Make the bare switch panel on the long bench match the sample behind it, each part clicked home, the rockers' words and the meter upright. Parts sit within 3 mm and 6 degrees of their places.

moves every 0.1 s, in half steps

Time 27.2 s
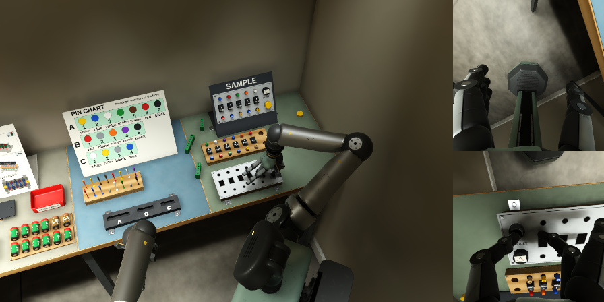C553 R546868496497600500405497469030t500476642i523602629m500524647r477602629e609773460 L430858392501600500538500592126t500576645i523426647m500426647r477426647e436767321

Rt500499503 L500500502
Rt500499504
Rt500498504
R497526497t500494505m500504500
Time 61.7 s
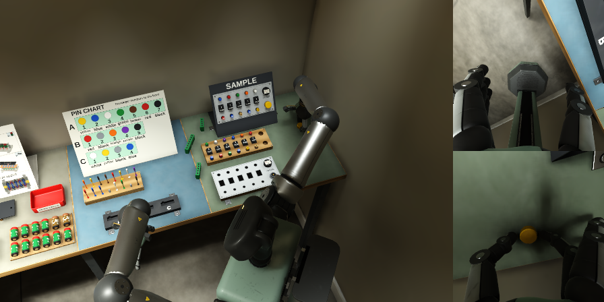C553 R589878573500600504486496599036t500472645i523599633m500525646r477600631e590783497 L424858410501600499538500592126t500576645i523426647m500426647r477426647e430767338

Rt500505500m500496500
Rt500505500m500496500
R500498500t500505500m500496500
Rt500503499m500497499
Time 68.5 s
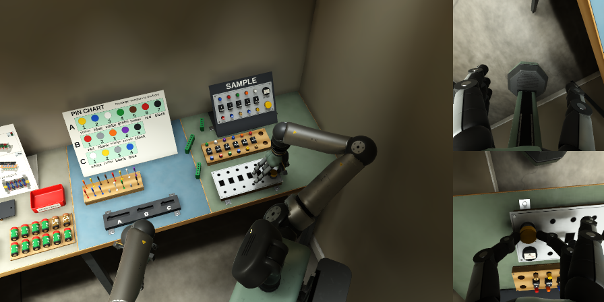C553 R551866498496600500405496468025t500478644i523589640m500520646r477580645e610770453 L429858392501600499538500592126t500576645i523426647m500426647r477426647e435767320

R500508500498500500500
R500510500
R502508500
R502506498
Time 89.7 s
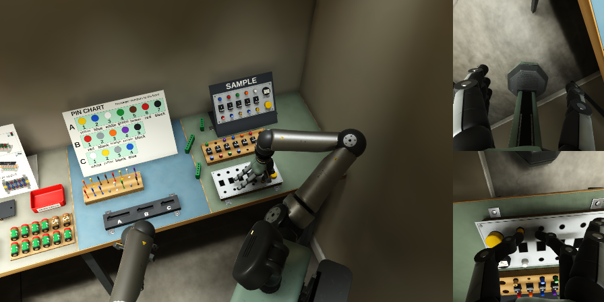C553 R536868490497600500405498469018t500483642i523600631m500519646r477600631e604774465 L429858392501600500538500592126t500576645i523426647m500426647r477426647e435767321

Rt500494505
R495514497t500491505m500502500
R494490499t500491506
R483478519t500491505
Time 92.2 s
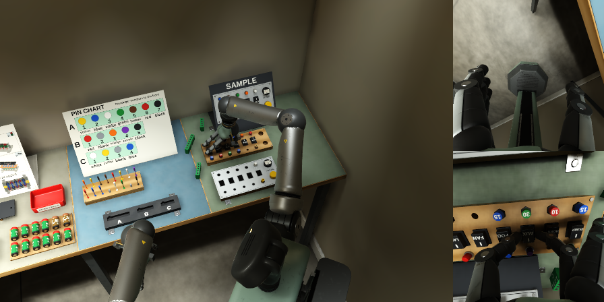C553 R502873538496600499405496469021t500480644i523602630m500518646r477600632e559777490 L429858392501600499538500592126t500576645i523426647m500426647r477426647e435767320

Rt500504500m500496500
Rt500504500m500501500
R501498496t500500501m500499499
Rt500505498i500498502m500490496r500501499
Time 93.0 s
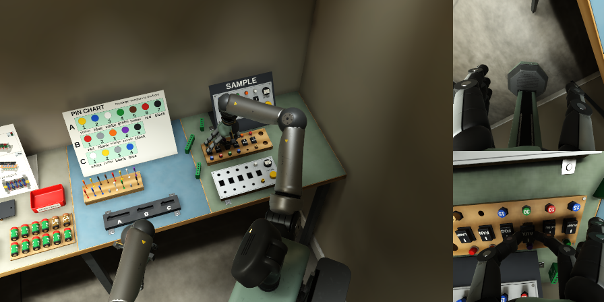C553 R502867537496600499405496469014t500482645i523596635m500514645r477592638e559775488 L429858392501600499538500592126t500576645i523426647m500426647r477426647e435767320

R536444461i500493505r500497502
R556462441i500493505e572484473
R570486428e582482463
R577498421i500495503r500501500e586482456
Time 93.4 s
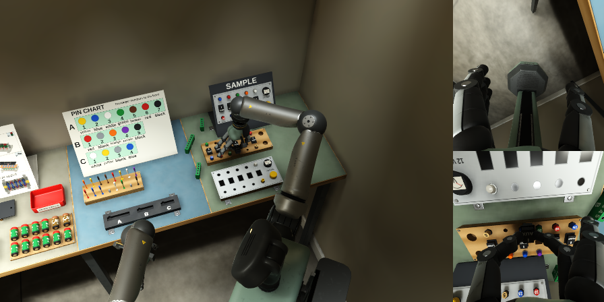C553 R515861524496600499405496469014t500482645i523589640m500514645r477588641e575770482 L429858392501600499538500592126t500576645i523426647m500426647r477426647e435767320

R578498417498500500500e587488450
R575498421498500502500e581494449
R573500422i500497502r500499501
R564506433i500497502m500479491r500497502
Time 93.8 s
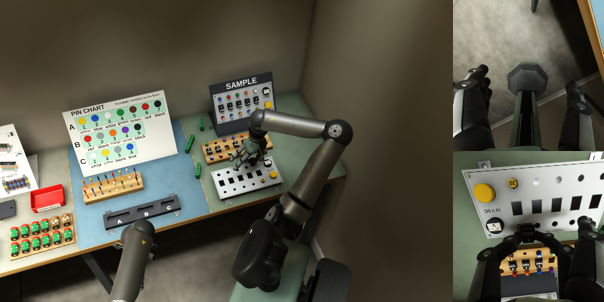C553 R531861508494600499405494469014t500482645i523585642m500514645r477588640e594768470 L429858392501600499538500592126t500576645i523426647m500426647r477426647e435767320

R551512446e551512466
R530520466t500515493i500499500r500499500e529518488
R513522487
R503516497r500499500
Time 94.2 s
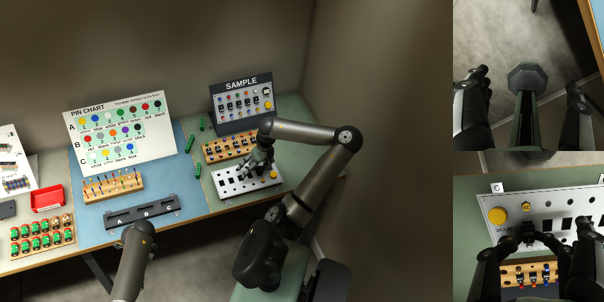C553 R536865502495600498405494469014t500483644i523583643m500515646r477586641e601771465 L429858392501600499538500592126t500576645i523426647m500426647r477426647e435767320

R500504498t500514494i500498501m500478490r500496502
hold
Ri500497501r500496502
hold
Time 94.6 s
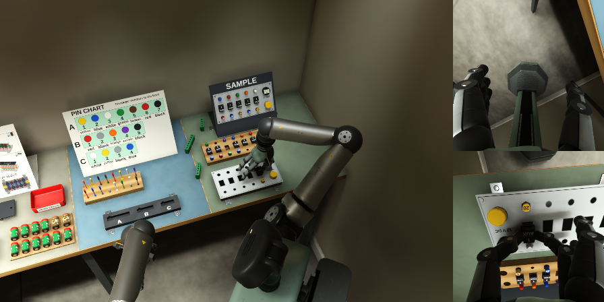C553 R536866502495600498405495469014t500483644i523580644m500515646r477582644e601771465 L429858392501600499538500592126t500576645i523426647m500426647r477426647e435767320

R500500498i500498501r500497501
R500504498498500498500i500498501r500497501
R500508498
R500508498
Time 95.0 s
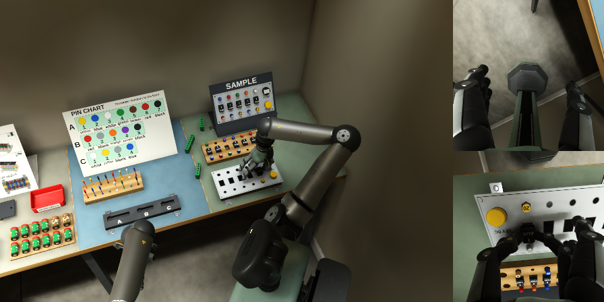C553 R536867502496600497405495469014t500483644i523578645m500515646r477578645e600771466 L429858392501600499538500592126t500576645i523426647m500426647r477426647e435767320

R500510498
R503514497
R503516497
R500510498
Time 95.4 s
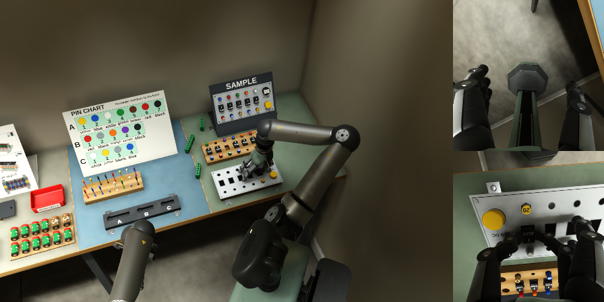C553 R536870502496600497405495469014t500483644i523578645m500515646r477578645e600773468 L429858392501600499538500592126t500576645i523426647m500426647r477426647e435767320

R500504498
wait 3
Rt500507498m500488496
Rt500499500m500499500
Rm500501500
hold
Rt500499500m500501500
hold
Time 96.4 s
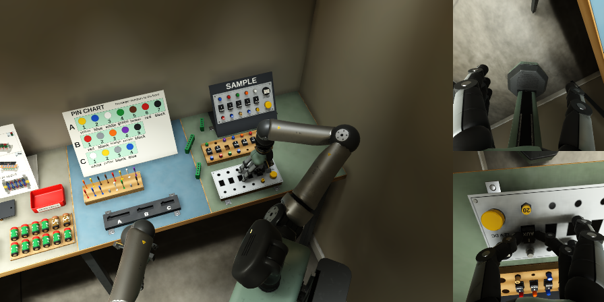C553 R536871502496600497405495469019t500481644i523578645m500518646r477578645e600773468 L429858392501600499538500592126t500576645i523426647m500426647r477426647e435767320

Rt500498500m500501500
Rt500498500
Rt500497500
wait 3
R502492498
R502482498
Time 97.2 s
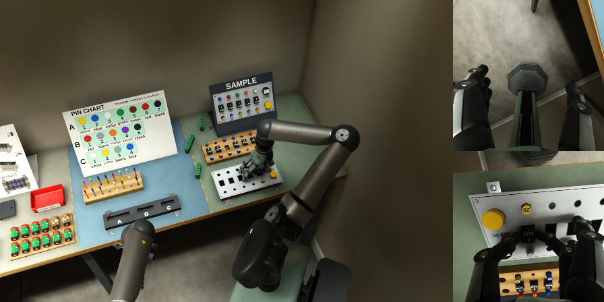C553 R536870502496600497405495469022t500479644i523578645m500518646r477578645e600773468 L429858392501600499538500592126t500576645i523426647m500426647r477426647e435767320

R495474495i500509495m500501500r500509495
R482472490502500502500t500501501
R476482488t500500501i500514492m500502500r500515492
R477498491502500500500i500514491r500514491
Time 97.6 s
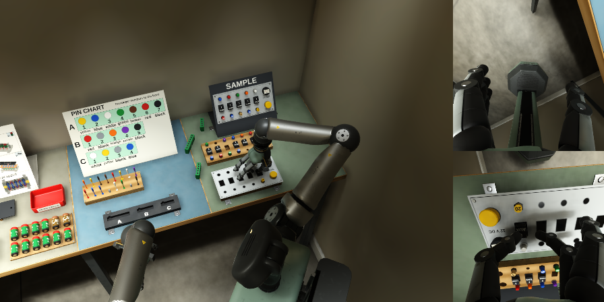C553 R532866501495600498405495469023t500479645i523590639m500520646r477592638e600772467 L429858392501600499538500592126t500576645i523426647m500426647r477426647e435767320

R485512493t500499500i500513491r500512492
R495520495i500509493r500505496
R500522498r500503498
R498530498t500499501r500504497
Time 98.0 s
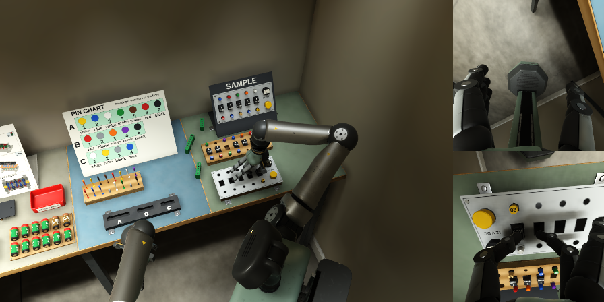C553 R531868500496600500405496469023t500480643i523601631m500520646r477598633e599773470 L429858392501600500538500592126t500576645i523426647m500426647r477426647e435767320

R498532498t500498502r500504497
Rt500497503
Rt500496504
Rt500495504
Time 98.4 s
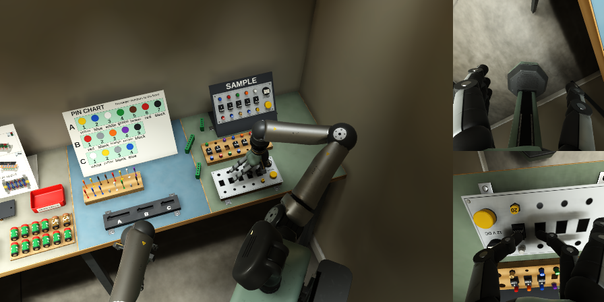C553 R532868500497600500405498469022t500481642i523601630m500520646r477602630e598773470 L429858392501600500538500592126t500576645i523426647m500426647r477426647e435767321

Rt500494505
R496514499t500497503i500501499m500498500r500501499
R496486501t500496502m500497499
R490472526t500503500i500498502m500489497r500497502
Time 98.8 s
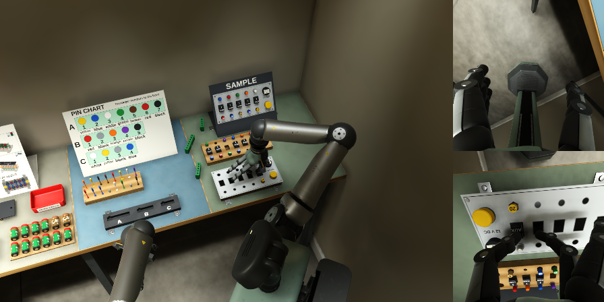C553 R530866501497600499405496469022t500478644i523602630m500518646r477602629e597773470 L429859392501600499538500592126t500576645i523426647m500426647r477426647e435767320

R485474568t500510497i500494505m500481493r500494505
R478488596502500500500t500515495m500478491r500494505
R477498603503500497500t500497501i500503498m500508503r500503497e426492545
R474500605t500493503m500516506r500505496e414482538
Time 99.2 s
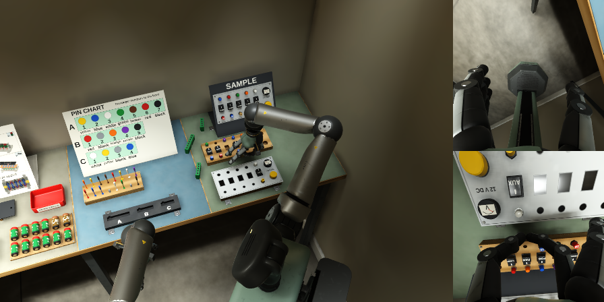C553 R526865522497600499405497469005t500485643i523599632m500508643r477599632e587772477 L429858392501600499538500592126t500576645i523426647m500426647r477426647e435767320

R474500605503500497500t500493503e409492539
R475500603503500497500e409506541
R477500603e403512538
R479510592502500498500
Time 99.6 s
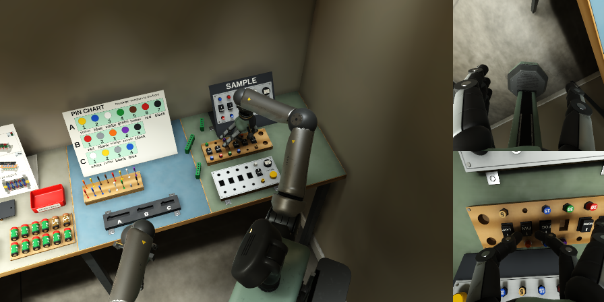C553 R521865545500600499405500469020t500480645i523602629m500518646r477603629e567771485 L429858392501600499538500592126t500576645i523426647m500426647r477426647e435767320

R484522572
R488528542
R496530516
R500522500
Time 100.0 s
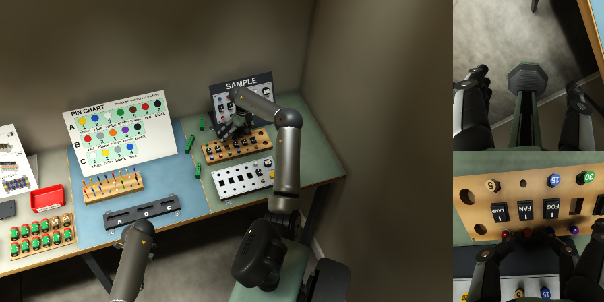C553 R519872554500600500405500469020t500480645i523602629m500518646r477603629e556776490 L429858392501600499538500592126t500576645i523426647m500426647r477426647e435767320

R503508497
hold
hold
hold
Rt500503500m500497500
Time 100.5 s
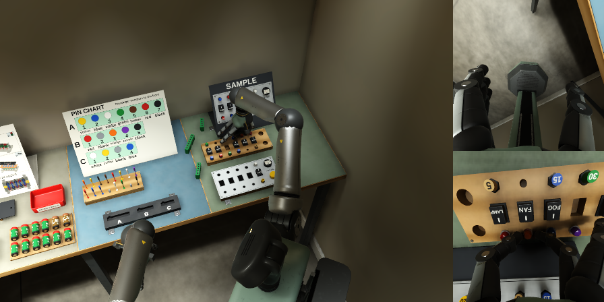C553 R519873554500600500405500469020t500480645i523602629m500518646r477603629e557777490 L429858392501600499538500592126t500576645i523426647m500426647r477426647e435767320

R503498497t500505500m500495500
hold
Rt500505500m500495500
Rt500501500m500498500
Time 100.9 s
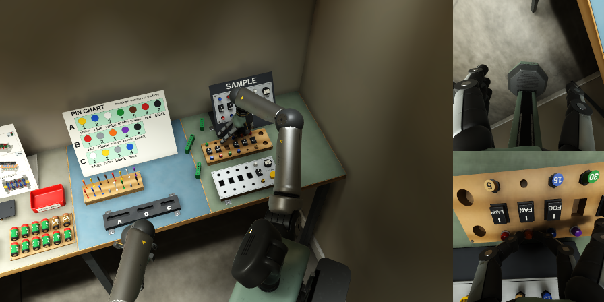C553 R519873554500600500405500469012t500485645i523602629m500514647r477603629e557777490 L429858392501600499538500592126t500576645i523426647m500426647r477426647e435767320

Rt500506498i500497502m500490496r500498501
Rt500512495i500494505m500481491r500495504
R500492498t500515493i500494505m500477489r500494505
R501474496i500494505m500479489r500494505
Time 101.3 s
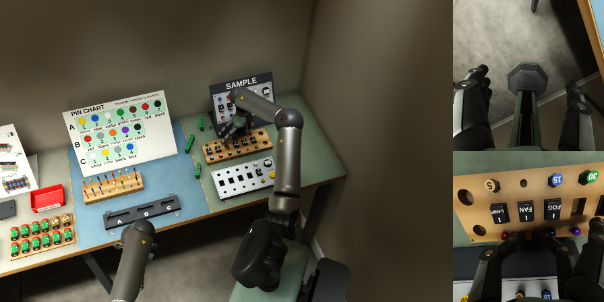C553 R519872554500600500405500469008t500486644i523597634m500512646r477598633e557777490 L429858392501600499538500592126t500576645i523426647m500426647r477426647e435767320

R502454492t500515493i500494505m500478489r500494505
R504444474i500493505r500493505
R507448452i500493504r500493504
R510466426i500493504r500493504
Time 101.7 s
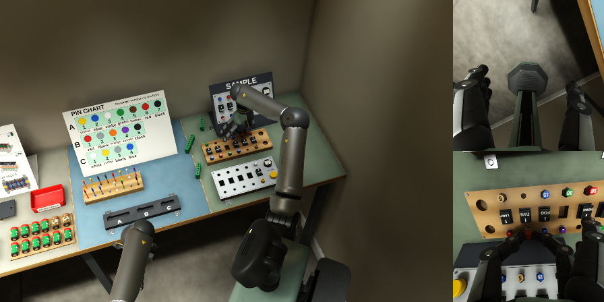C553 R519861547500600501405500469008t500486644i523588640m500512646r477589639e561771486 L429858392501600499538500592126t500576645i523426647m500426647r477426647e435767320

R511486408500500502500i500493504r500493504
R511498398i500493504r500493504
R511498398498500502500i500493504r500493504
R511498398498500502500e561498473
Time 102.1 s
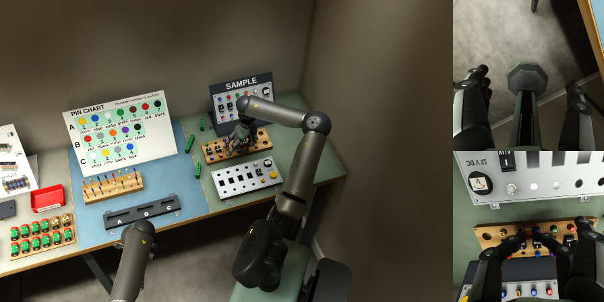C553 R521861525498600500405498469008t500486644i523581644m500512646r477581644e578770480 L429858392501600499538500592126t500576645i523426647m500426647r477426647e435767320

R509500404497500503500e553498473
R508506420
R508514438
R504522464
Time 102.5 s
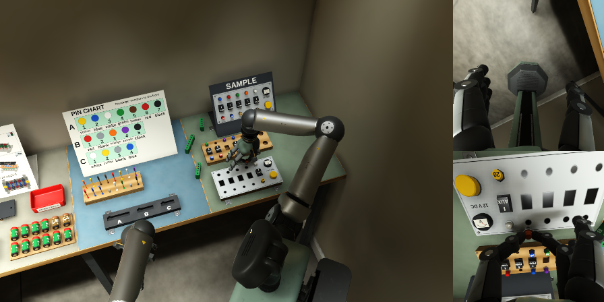C553 R523863510497600500405497469008t500486644i523579645m500512646r477580645e588770475 L429858392501600499538500592126t500576645i523426647m500426647r477426647e435767320

R502522484
R501514494
hold
hold
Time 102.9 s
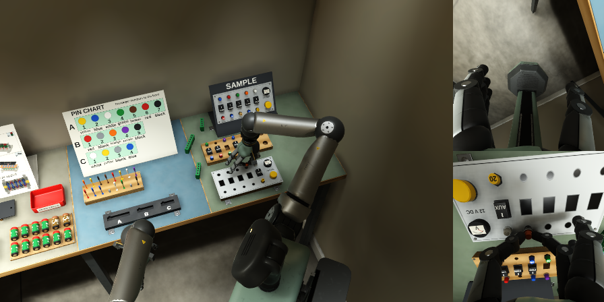C553 R523866509497600499405497469008t500486644i523579645m500512646r477580645e589772476 L429858392501600499538500592126t500576645i523426647m500426647r477426647e435767320

hold
R500500498502500500500
R500502498504500499500
R500504498
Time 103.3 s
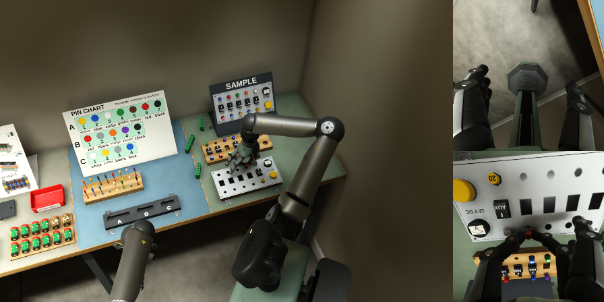C553 R523866509497600501405498469008t500486644i523579645m500512646r477580645e589772476 L429858392501600499538500592126t500576645i523426647m500426647r477426647e435767320

R500508498
R502512498
R502514498
R501512496
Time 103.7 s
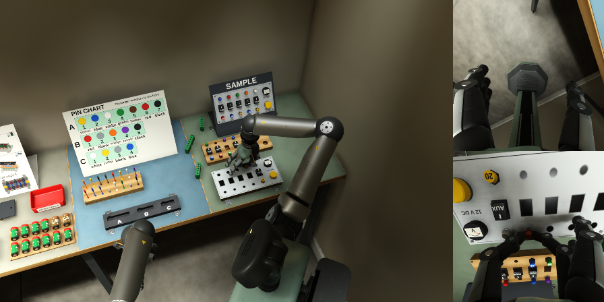C553 R523869509497600501405498469008t500486644i523579645m500512646r477580645e589773477 L429858392501600499538500592126t500576645i523426647m500426647r477426647e435767320

R501512496
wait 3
Rt500511496m500483493r500499500
Rt500504499m500494498
Rt500499500m500501500r500501500
Rr500501500
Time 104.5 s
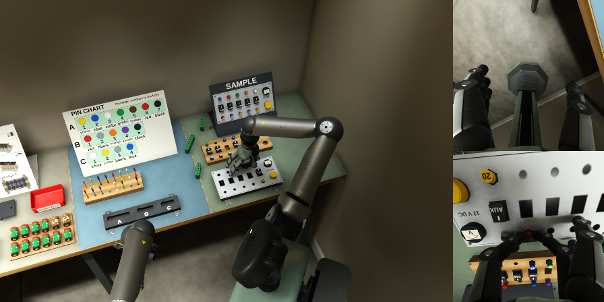C553 R523871509497600501405498469012t500485645i523579645m500514646r477580645e588774477 L429858392501600499538500592126t500576645i523426647m500426647r477426647e435767320

Rt500499500
Rm500500499
Rt500497500m500502500
Rt500496500m500503500
Rt500497499m500503500
Rt500498500i500510495r500509495
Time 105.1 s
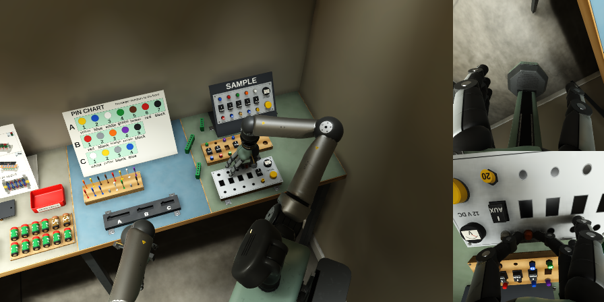C553 R523871509497600501405498469018t500481644i523579645m500517646r477580645e588774478 L429858392501600499538500592126t500576645i523426647m500426647r477426647e435767320

Ri500514492m500502500r500512493
Ri500516489r500513492
R500494498i500512491m500501501r500512492
R500476498500500502500i500510492r500510492
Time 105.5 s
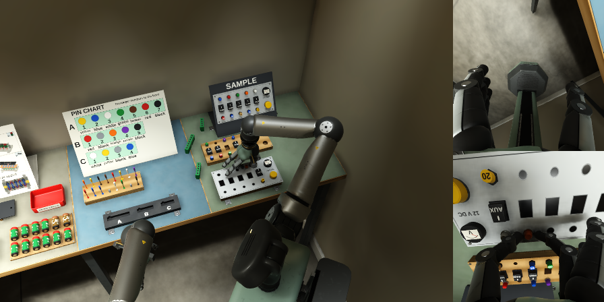C553 R523870509497600500405498469020t500480645i523597634m500518646r477596635e588774477 L429858392501600499538500592126t500576645i523426647m500426647r477426647e435767320

R497460495t500499500i500507495r500508493
R484472490497500503500
R472498488
R479514493498500502500i500501499r500502499
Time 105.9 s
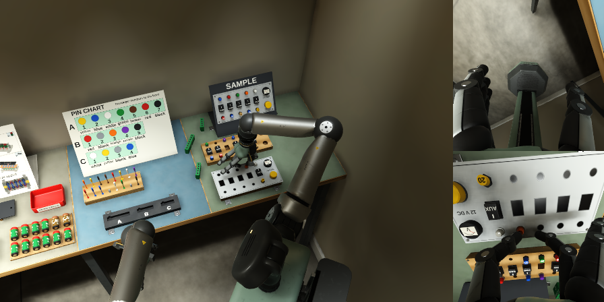C553 R518867508496600499405495469021t500480645i523601631m500519647r477602630e588773477 L429858392501600499538500592126t500576645i523426647m500426647r477426647e435767320

R493520496
R501524496
R501530496t500501501
R497524497
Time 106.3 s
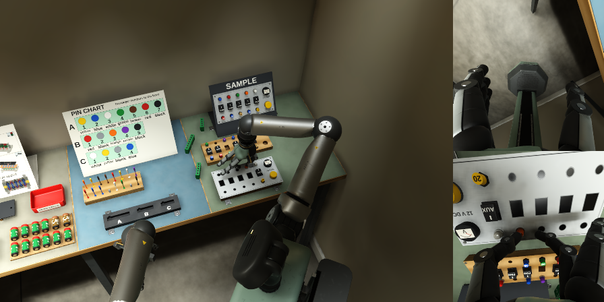C553 R519868508496600500405496469022t500479644i523601631m500519647r477603629e587774479 L429858392500600500538500592126t500576645i523426647m500426647r477426647e435767320

Rt500501502
hold
hold
R495496497
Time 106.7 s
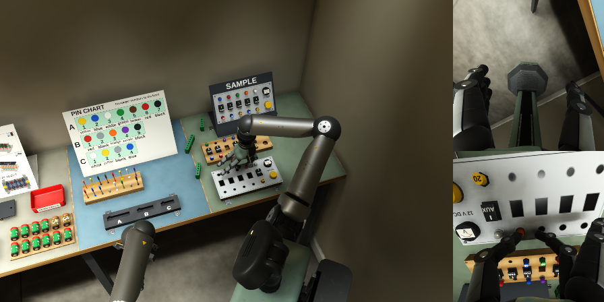C553 R519868508497600500405497469022t500479644i523601631m500519647r477603629e586774479 L429858392501600500538500592126t500576645i523426647m500426647r477426647e435767321

R495474505
R492474537t500503502
R491482568t500502500
R489494584502500500500
